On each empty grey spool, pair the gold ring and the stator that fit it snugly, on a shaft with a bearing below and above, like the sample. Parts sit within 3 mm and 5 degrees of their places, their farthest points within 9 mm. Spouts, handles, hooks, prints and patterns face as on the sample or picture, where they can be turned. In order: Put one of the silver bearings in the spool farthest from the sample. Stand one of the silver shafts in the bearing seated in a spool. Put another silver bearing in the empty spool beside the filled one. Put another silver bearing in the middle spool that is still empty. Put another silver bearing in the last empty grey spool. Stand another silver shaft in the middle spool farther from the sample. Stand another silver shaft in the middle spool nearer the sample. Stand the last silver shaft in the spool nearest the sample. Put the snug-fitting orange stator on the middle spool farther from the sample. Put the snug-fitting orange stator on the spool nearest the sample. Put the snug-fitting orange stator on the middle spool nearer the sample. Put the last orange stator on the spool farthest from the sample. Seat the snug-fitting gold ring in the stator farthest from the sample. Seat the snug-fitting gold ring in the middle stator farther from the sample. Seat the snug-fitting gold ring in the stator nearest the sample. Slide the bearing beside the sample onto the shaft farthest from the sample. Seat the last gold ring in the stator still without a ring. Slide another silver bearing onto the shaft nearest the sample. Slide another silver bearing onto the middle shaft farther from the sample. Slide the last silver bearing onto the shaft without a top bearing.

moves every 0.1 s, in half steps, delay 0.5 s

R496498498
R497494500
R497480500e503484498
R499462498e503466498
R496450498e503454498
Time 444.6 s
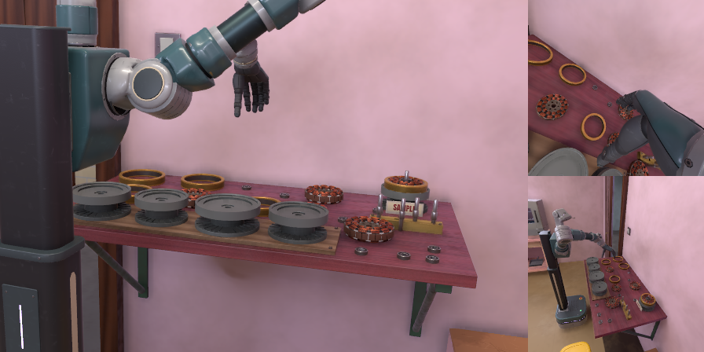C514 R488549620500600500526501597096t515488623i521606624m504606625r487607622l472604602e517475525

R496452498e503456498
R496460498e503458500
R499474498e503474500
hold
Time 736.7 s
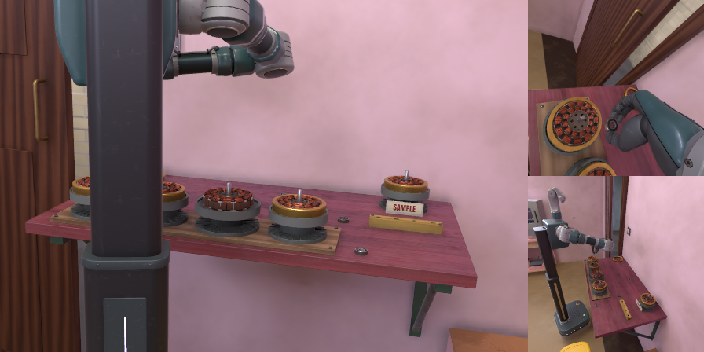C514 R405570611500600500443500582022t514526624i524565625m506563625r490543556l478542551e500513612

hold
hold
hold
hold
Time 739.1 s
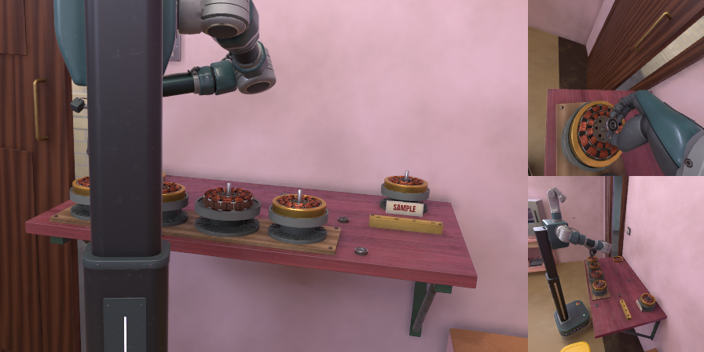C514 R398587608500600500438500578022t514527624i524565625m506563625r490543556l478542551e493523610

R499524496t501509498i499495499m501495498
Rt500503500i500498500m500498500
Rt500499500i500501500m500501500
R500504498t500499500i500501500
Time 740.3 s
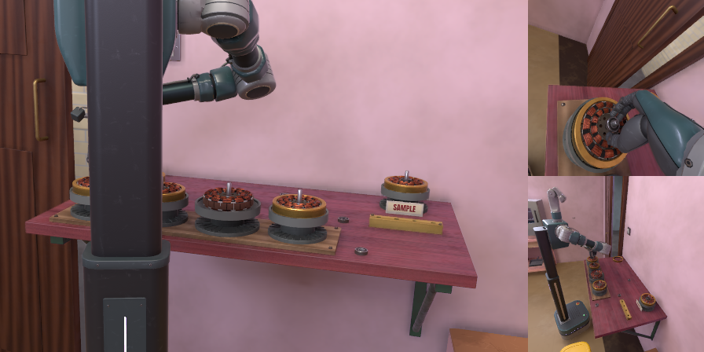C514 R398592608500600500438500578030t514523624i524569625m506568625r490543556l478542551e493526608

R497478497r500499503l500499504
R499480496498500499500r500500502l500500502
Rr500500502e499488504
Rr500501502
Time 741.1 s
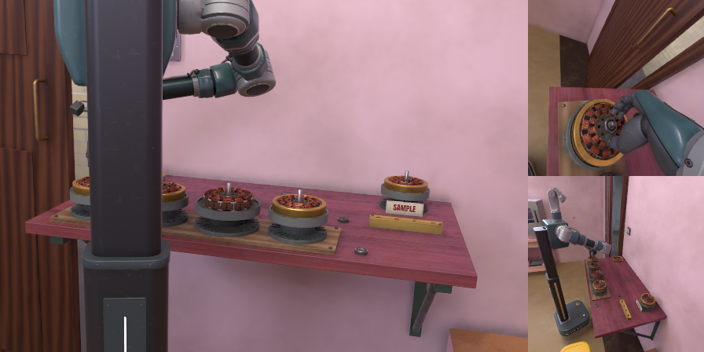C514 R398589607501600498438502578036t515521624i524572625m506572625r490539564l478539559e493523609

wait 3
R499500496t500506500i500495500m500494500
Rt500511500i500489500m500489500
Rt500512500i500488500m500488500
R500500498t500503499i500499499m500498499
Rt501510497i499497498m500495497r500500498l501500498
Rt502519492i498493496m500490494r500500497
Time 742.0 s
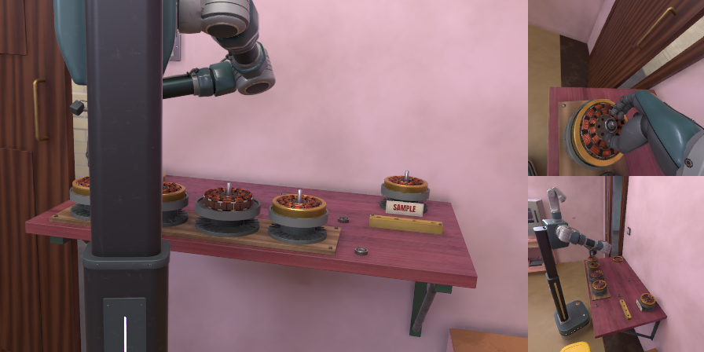C514 R398589607501600498438502578036t515521624i524572625m506572625r490540566l478539560e493523609

Rt503527488i498487495m500485493r500500497l501500497
Rt503522490i498489497r500500497
R499502494i499492498m499484493r500500497l501500498
R499506494t502521491r500500497l500500498
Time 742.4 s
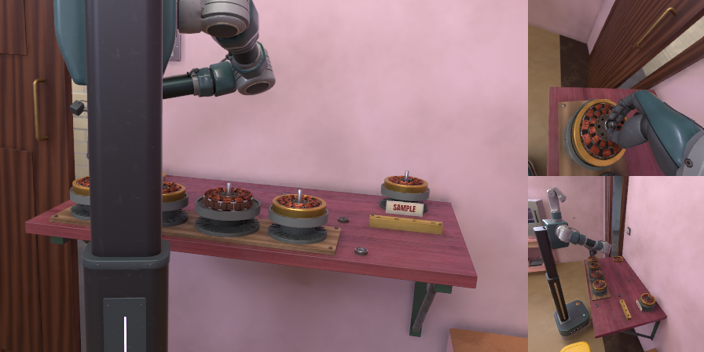C514 R398589607501600498438502578017t515532624i524563625m506565626r490540566l478539560e493523609

R499514494r500500497l500500498
R499522496i499492497l500500498
R501528496m501484493r500501497l500501498
R501534496
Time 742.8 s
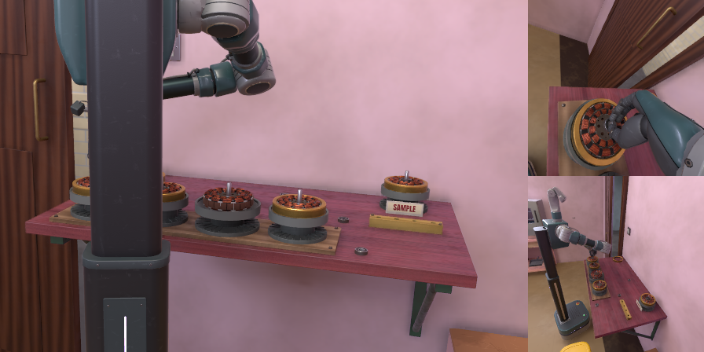C514 R398589607501600498438502578007t516539622i522557623m506564625r490540562l479539556e493523609

R501542498
R501546498r499501499l500501498
hold
hold
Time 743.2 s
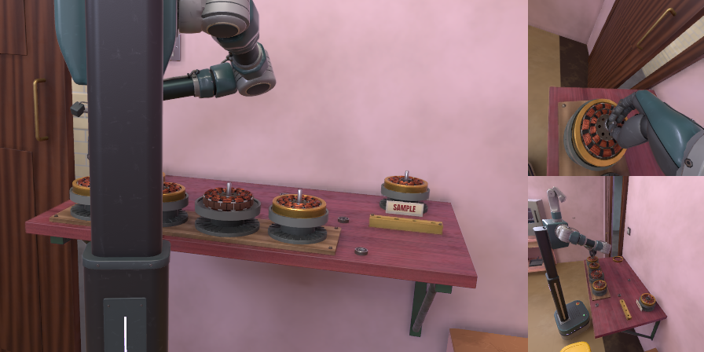C514 R398589607500600499438501578005t516540621i523556623m504564625r490540559l479540554e493524609

R501514498r500502499l500501499
R500498498t502516493i499495498m500488495r500501499
R500478498t501505498i500498499m500496498r500499500l501500500e502482510
R500458498t500499500i500501500m500500499r500499501l500499501e503472514
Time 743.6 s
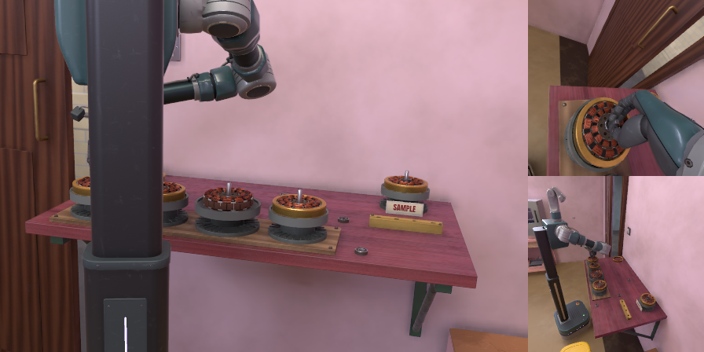C514 R398592607499600499438500578006t515539621i523556623m505564625r490541557l478541552e493526608

R499444496i500501500m500502500e503468514
R501450498t500497500i500502500m500506501
R500466498t500492502i500505501m500504501r500500502l500500501
R500478500t500491502i500506502m501501500l500500503
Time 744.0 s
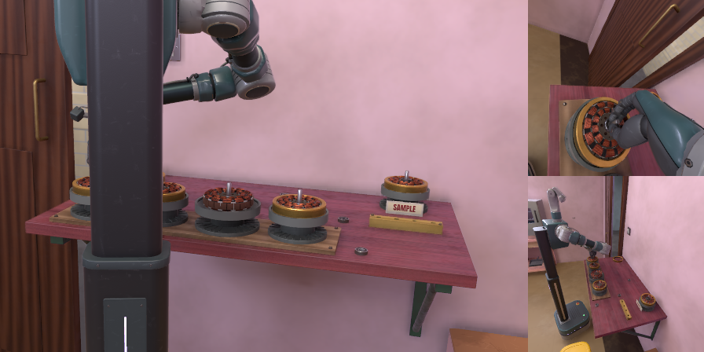C514 R398591607501600498438502578006t515539622i523556623m505564625r490542556l478542551e492525609

Rt500492502i500506502r500499506l501499503
Ri500505501m501499500r500499504l501498506
Rt500497501i500503501
Rr500500502l501499504
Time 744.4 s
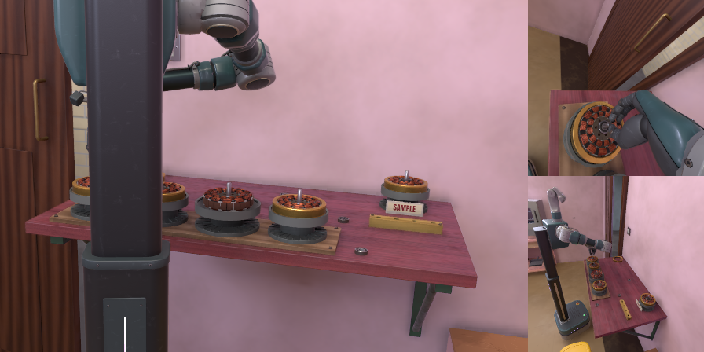C514 R398582607501600498438502578011t515536622i523558623m505567625r490541557l478541552e493520611

Rr500500502
Rr500500502 B503506500
Rr500500502 B508516500
Rr500500502 B515529500
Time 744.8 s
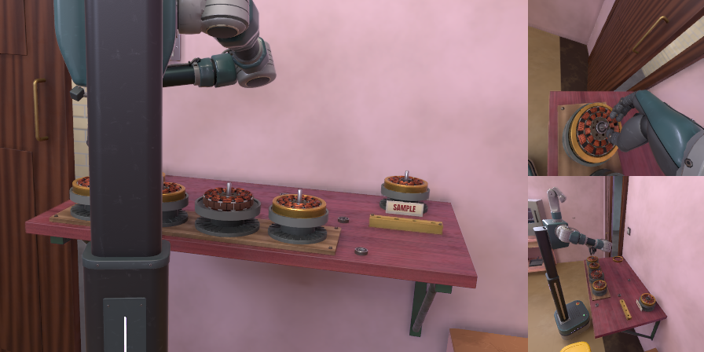C514 R399580607501600498438502578022t515528624i523565625m506566625r490540562l478539558e493519611

B522539500
B527548500
B530554500
B532558500
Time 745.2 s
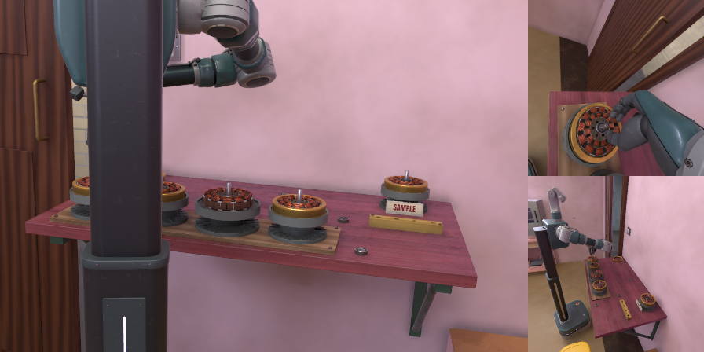C514 R397580608500600498438502578023t515527624i523566625m506566625r490540565l479539559e491519612

R501498496 B533558500
B532557500
B529552500
B525546500
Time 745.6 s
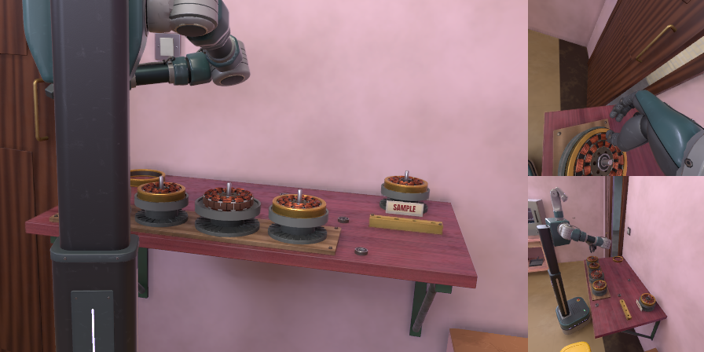C514 R376581616501600498438502578023t515527624i523566625m506566625r490540566l479539559e471519620

B520537500
B514527500
B508515500
hold
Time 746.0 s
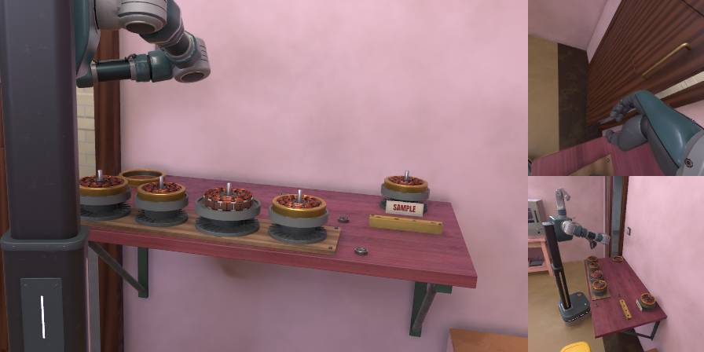C514 R351581626501600498438502578023t515527624i523566625m506566625r490540566l479539559e446519629

hold
hold
hold
hold
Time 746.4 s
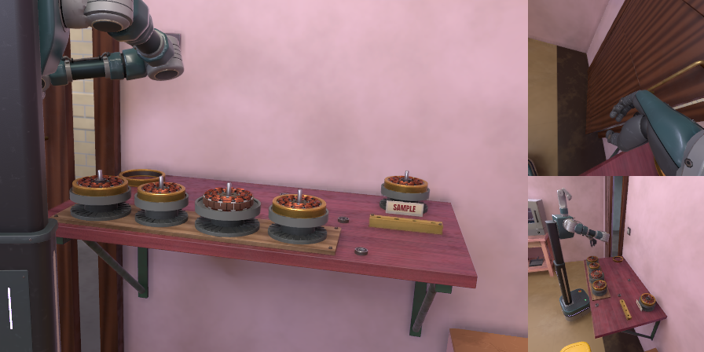C514 R337581630501600498438502578023t515527624i523566625m506566625r490540566l479539559e433519634

hold
hold
hold
hold
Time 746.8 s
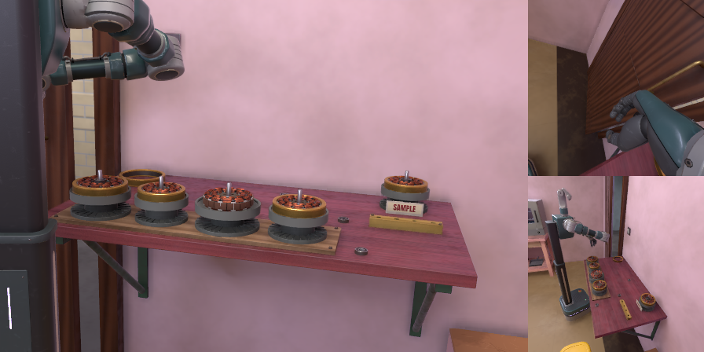C514 R339580630501600498438502578023t515527624i523566625m506566625r490540566l479539559e433519634

R511492510500506500500
R525486527500514500500
R545494546500526500500
R560508557502532500500
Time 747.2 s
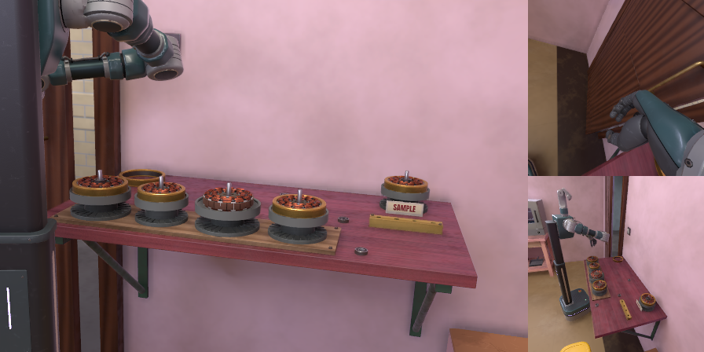C514 R338581630501600498438502578023t515527624i523566625m506566625r490540566l479539559e433519634

R568520565502536500500e548500486
R569522569502538500500e546498486
R569524569500538500500e542498485
R569524569500538498500
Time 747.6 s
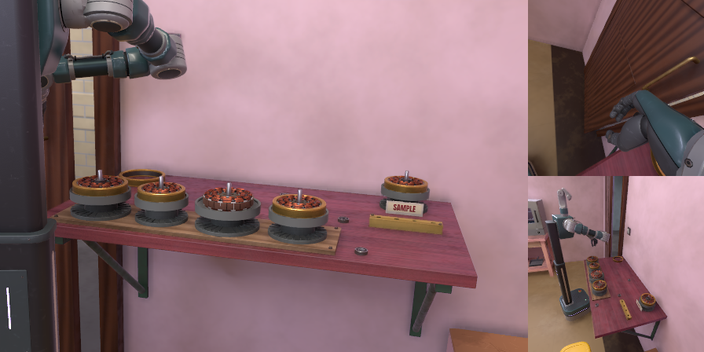C514 R343579636500600498446502584023t515527624i523566625m506566625r490540566l479539559e438518634

R569524569501538498500
R569524569502538500500
R569522567502538500500
R569522569502538500500e518498491
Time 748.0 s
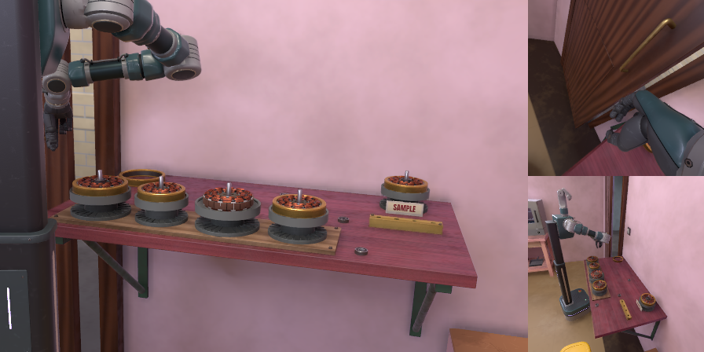C514 R358583650500600498469502595023t515527624i523566625m506566625r490540566l479539559e447518631

R569522567502538500500
R569522569500538500500
R569524567500538500500
R569522569502538500500
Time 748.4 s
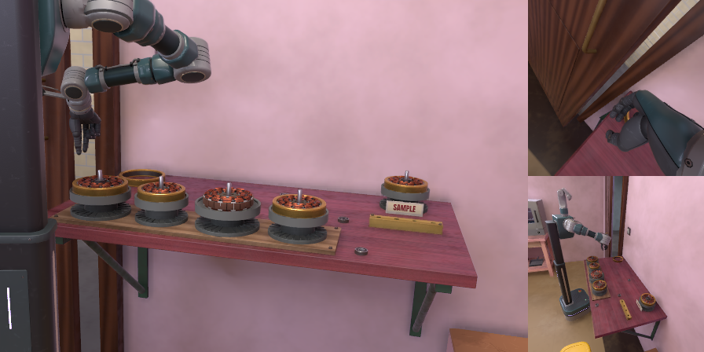C514 R372588665500600498496502600023t515527624i523566625m506566625r490540566l479539559e454519627

R569522567501536498500e495502503
R569522567501536498500e487502507
R567522567502538500500e481506507
R567522567502538500500e475510506
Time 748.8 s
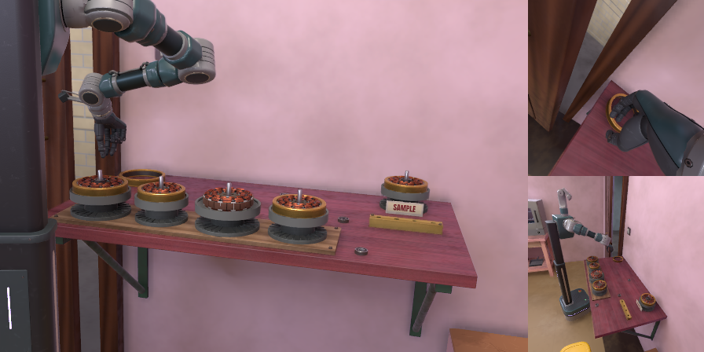C514 R387593679499600498523502597023t515527624i523566625m506566625r490540566l479539559e456520626

R566522564502536500500e470510510
R561522559502534500500
R552522549502528500500
R539524538500522500500
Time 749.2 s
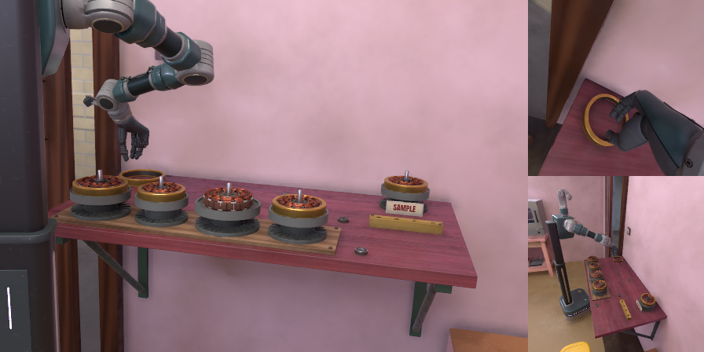C514 R401598694499600499548501588023t515527624i523566625m506566625r490540566l479539559e454521627

R524520523502514500500
R513514511501508498500
R505506503
R500500500
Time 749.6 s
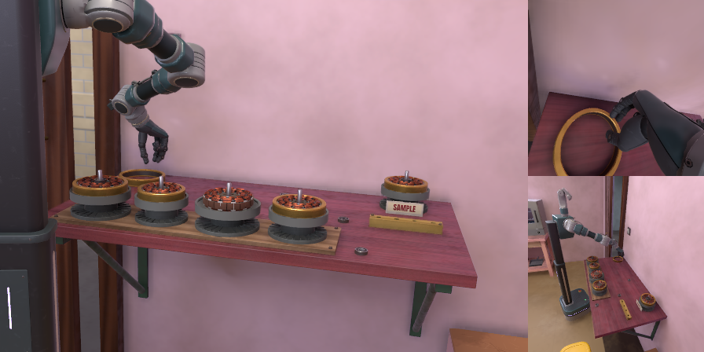C514 R414603707499600500567501574023t515527624i523566625m506566625r490540566l479539559e447523628

hold
hold
hold
hold
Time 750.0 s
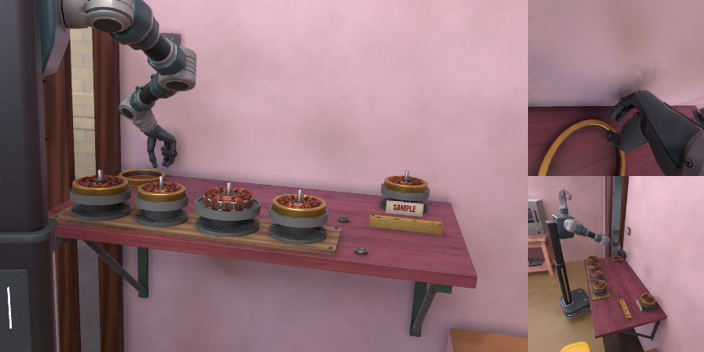C514 R418607711500600500573501569023t515527624i523566625m506566625r490540566l479539559e443525629

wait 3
R496516499
R496534499
R496540499
R498530499502500501500t500502500i500497500m500498500
R500516498t500505500i500495500m500496500
R499508496i500495500m500496500
R497502497t500504500i500494500m500496500
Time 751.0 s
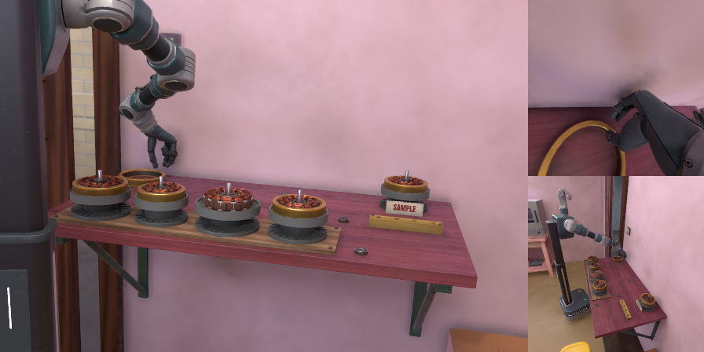C514 R417609711500600500572500569023t515527624i523566625m506566625r490540566l479539559e440527629

Rt500504500i500494500m500496500
Ri500494500m500496500
Rt500504500i500494499m500495500
Rt500504500i500499499m500495500
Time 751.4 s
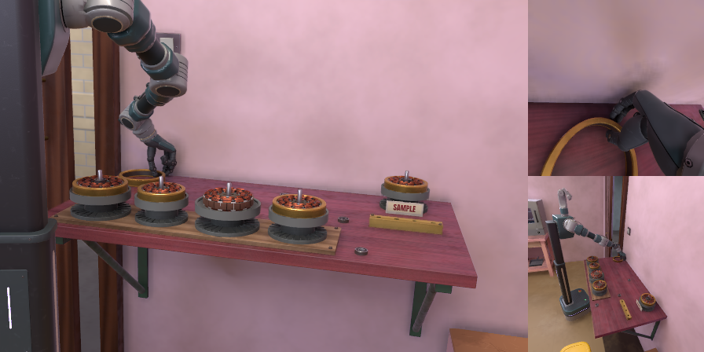C514 R417615712499600501572500569018t515530624i523562626m506563625r490540566l479539559e438529628

Rt500499500m500495500
Rt500505498i499495499m500498499
Rt501514495i498490497m499495496r500500498l500501498
R499498496498500500500t502524491i497487495m499491494r500500497l500500497
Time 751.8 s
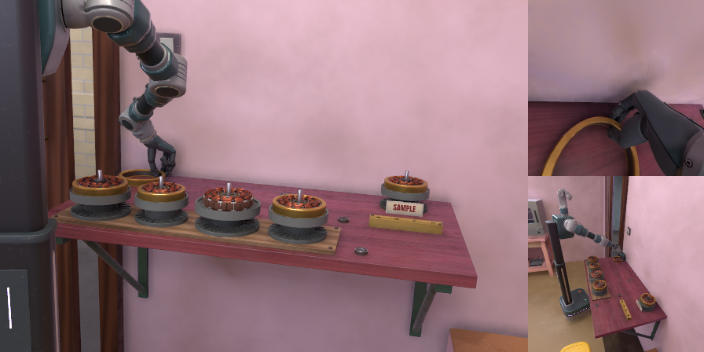C514 R417615712499600501572500569008t515534624i524557626m506559625r490540566l479539559e437529628

R499488496495500505500t502524490i497487494m499490494l501500497
R501476498488500511500r500500497l501500497
R504460499482500519500i498487495m499490495r500500497
R507450496477498524500l500500498
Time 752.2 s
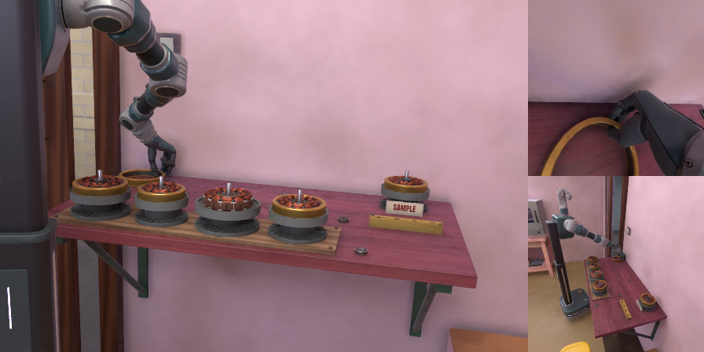C514 R417615712499600501572500569006t516535624i524556626m507557626r490540566l479539559e437529628

R515442486476496527500m499491496r500500497l500500498e539468507
R524442471477496524500
R540446446484496517500t503527489i497490496m500493497r500501497l500501498
R554454420492494508500
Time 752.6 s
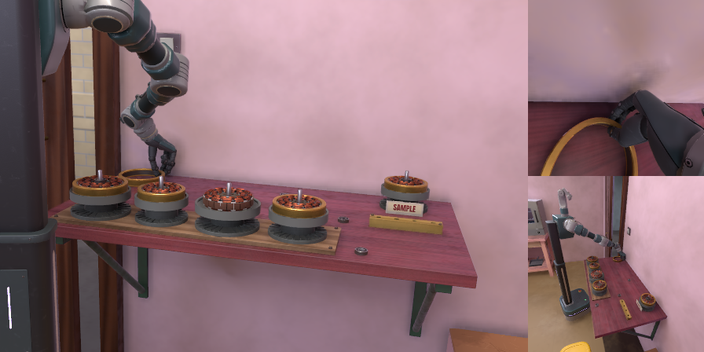C514 R417613711494600495572508569004t515536624i523555625m506556624r490540562l479539556e440527629

R562462405499494502500
R564466403498494500500r500501499l500501499e605474434
R562468405498494500500e593466435
R560468406498492500500e585462431
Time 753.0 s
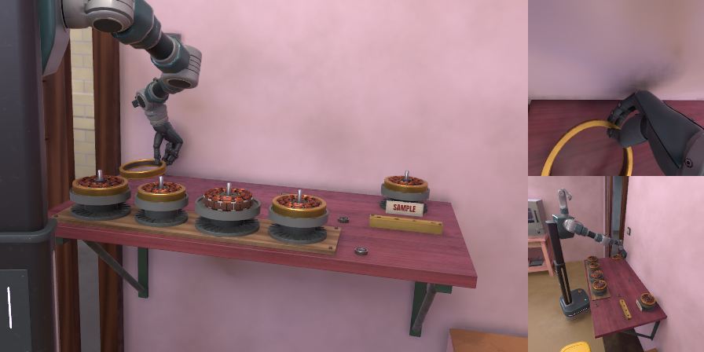C514 R420603707478595480568530567006t515533625i524553625m505555624r490540559l479540553e453521627

R562468405r499501499l500501499e578462426
R562468405497494503500e573458421
R562468405497494503500e566452419
R562468405498492500500
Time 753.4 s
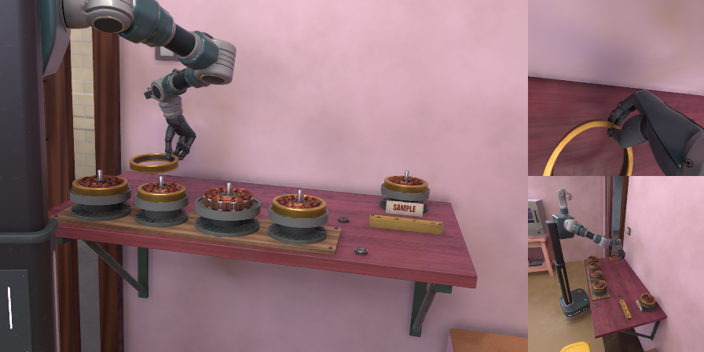C514 R433596689478595478565531570006t515533625i523553625m506555624r490541557l478541552e475516613

R562468405498492500500
R562470405498494500500
R562474405496494501500
R564476405496494501500
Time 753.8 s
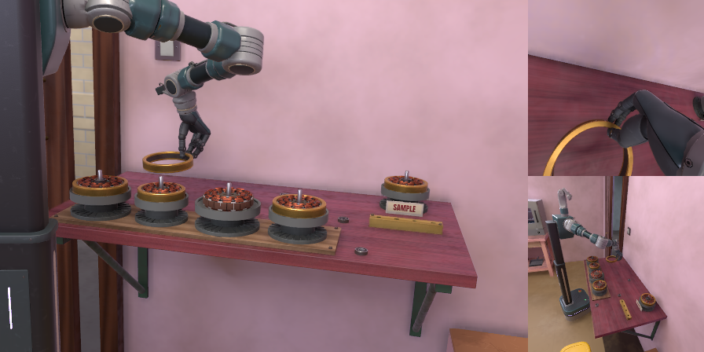C514 R446590670478595477561532573006t515533625i523553625m506555624r490542556l478542551e491507597

R564478403497494503500
R564478403498494500500
R564480403498492500500
R562484405498492500500e496434412
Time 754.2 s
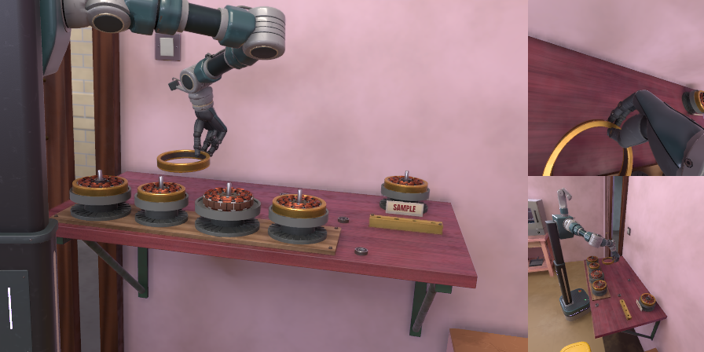C514 R460584651480595476558531575006t515533625i523553625m506555624r490542556l478542551e500495578

R560494406496494501500t504528488i498490496m500493497r500501499
R558502413498494500500
R549512425496494501500
R537520443
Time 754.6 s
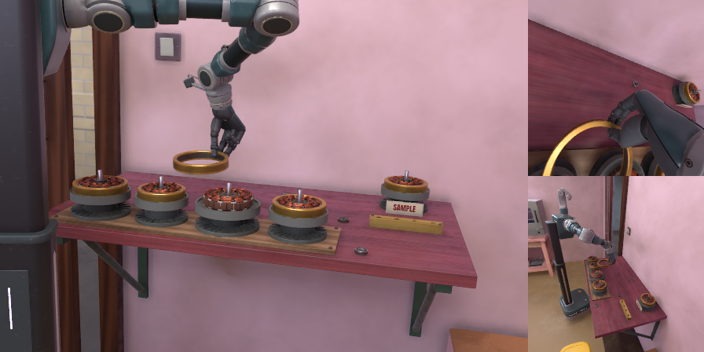C514 R473581631481595475554531578006t515533625i523553625m506555624r490542556l478542551e503480559

R522520463
R511516479
R501508489
R497502497
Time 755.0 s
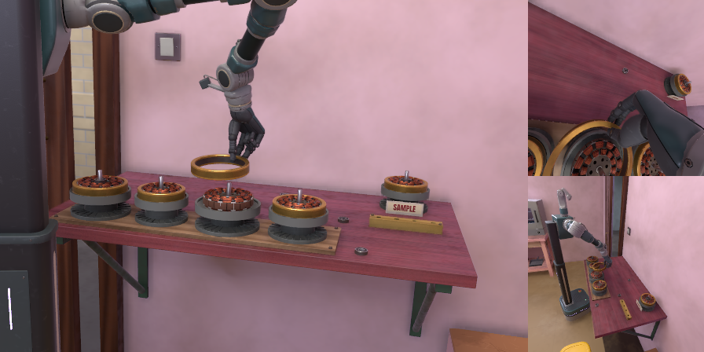C514 R486580613482595474551531580006t515534625i524553625m506556624r490543556l478542551e501470546

R496498499496498501500
hold
hold
hold
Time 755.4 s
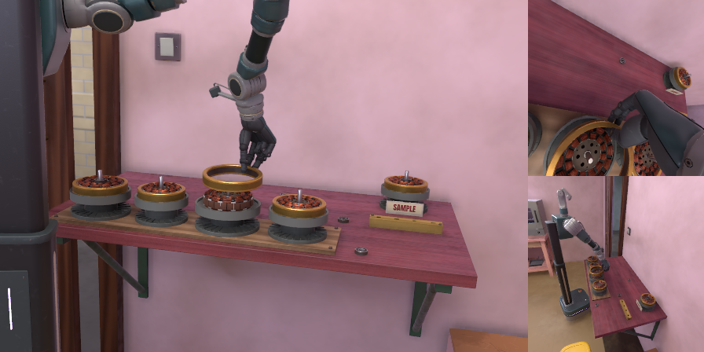C514 R491585606482595473550532581006t514534624i524553625m507556624r490543556l478542551e500469545

Rt506528488
hold
R496500499
hold
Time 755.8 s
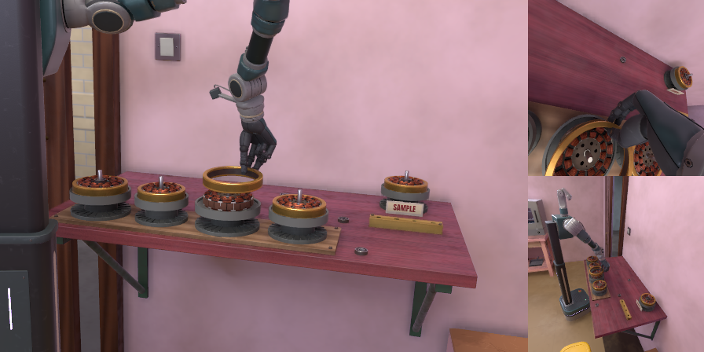C514 R490585606482594472549533581006t514534624i524553625m507556624r490543556l478542551e501469545

hold
hold
R487510505495500503500
R478524510489500505500
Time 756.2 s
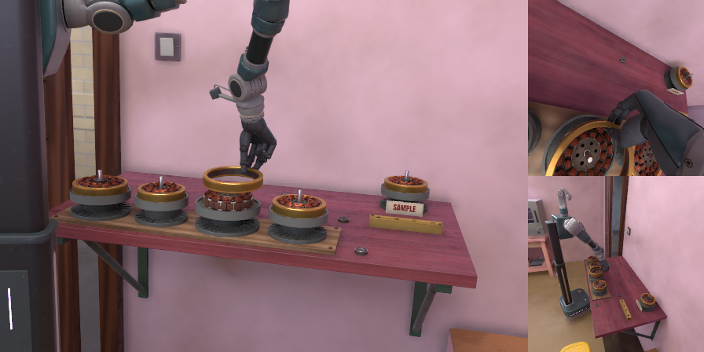C514 R490585606482594472549533581006t515534625i524554625m507556624r490543556l478542551e501469545

R480532509
R491530504
R497524497
R497516497500500500500t503521492i498492497m499494498
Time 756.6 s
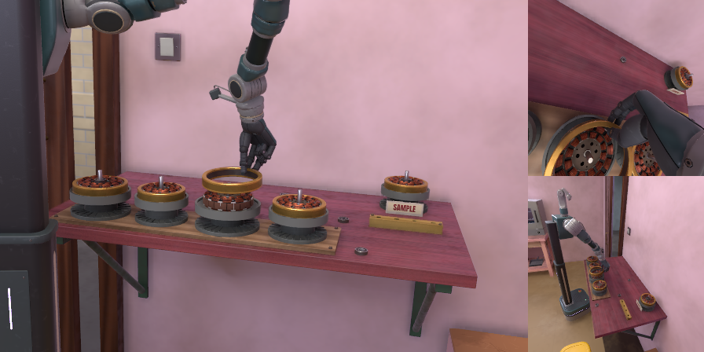C514 R490585606482594472549533581006t515534625i524554625m507556624r490543556l478542551e501470546

Rt501507498i499497499m500498499
Rt500499500i500501500m500501500
R498498499t500498500m500502500
Rt500498500i500501500m500503500
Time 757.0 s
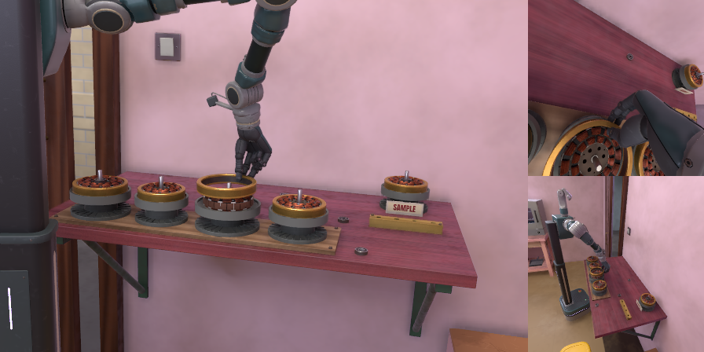C514 R488592608481593469548537579006t516534624i524554625m507556624r490543556l478542551e502474552

Rt500498500i500502500m500503500
Rt500497500i500507500m500505501r500499502l500499501
Rt499499500m500503501r500498506l501498505
Rm500502501r500499505l500498504
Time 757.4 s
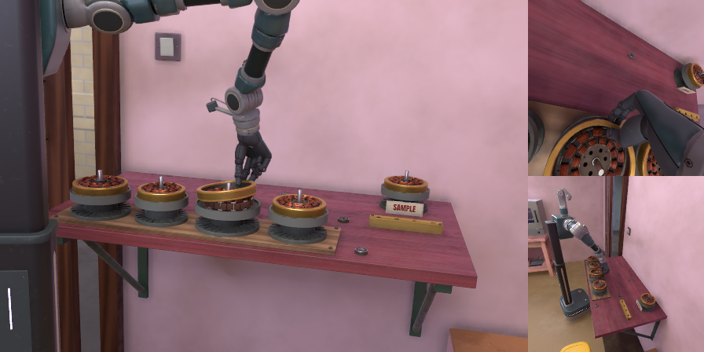C514 R487593607481593469548537579009t516532625i524556626m507557624r490543556l478542551e502475553

Rr500499503l501498506
Rm500501500r500498503
Rr500498503l501499504
Rr500499503
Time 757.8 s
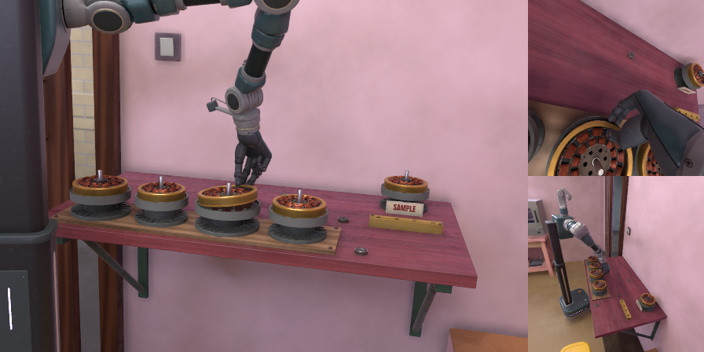C514 R488593607480593468548537579015t516530625i524560625m506561625r490542557l478541551e502475553

hold
Rr500501502
R498496499
R498478492
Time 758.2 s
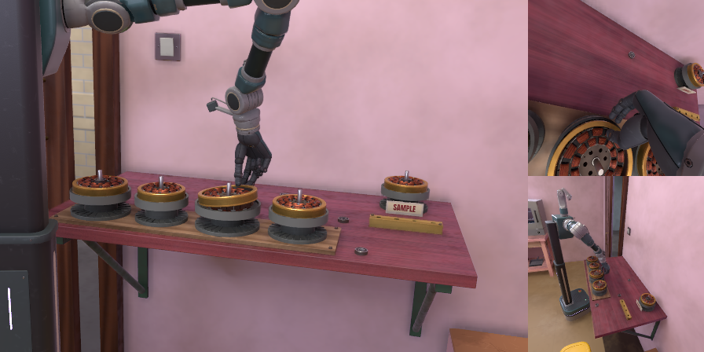C514 R488593607480593468548537579017t515530625i524562625m506562625r490540562l479539558e502475553

R501462481
R508462450
R515472420e482454445
R519486404
R517496405
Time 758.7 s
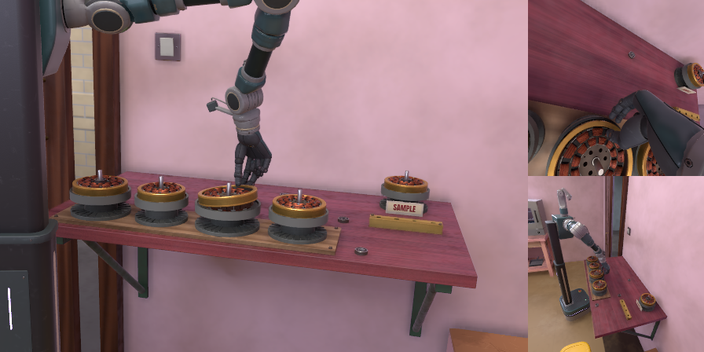C514 R487593607480593468548537579017t515530625i524563625m506563625r490540565l479539559e502474552

R514502418
R509504438
R506504459
R504504474
